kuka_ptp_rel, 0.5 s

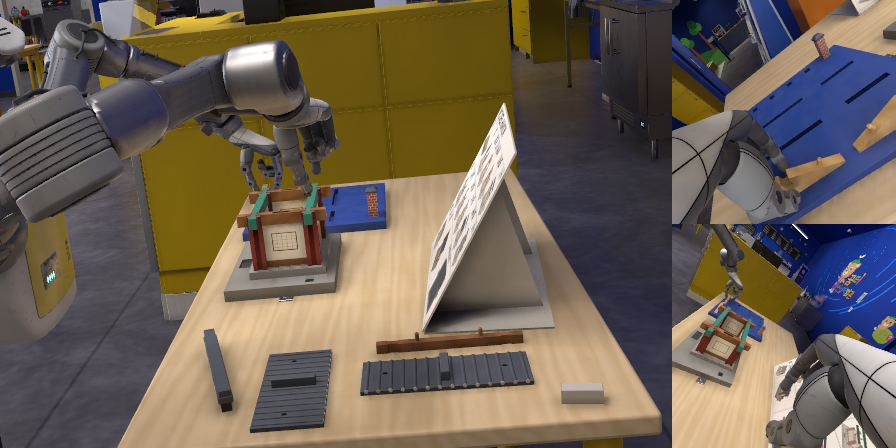R joints 97 78 -71 129 110 -37 4, 532 -78 239, 9 26 -96, 32 91 28, 24, tips 14 23 134, 17 79 135, 7 47 80, -11 43 71. L joints 31 120 -64 90 152 -33 -48, 408 749 34, 0 -1 -100, -100 8 0, 13, tips 15 -30 134, 17 -71 136, 7 -47 80, -11 -43 71. Torso joints 526. Base. Camera 558 -1387 536, 0 96 -27, 99 -3 -11

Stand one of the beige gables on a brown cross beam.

R: GRIP(24.1)
L: PTP_REL {A1 -0.08, A2 -0.67, A3 -0.40, A4 -0.28, A5 0.13, A6 0.52, A7 -0.48}
L: GRIP(2.6)
L: SET_thumb({thumb_x 0.0, thumb_y -6.1, thumb_z 0.0})
L: SET_index({index_x 0.2, index_y 8.1, index_z 0.2})
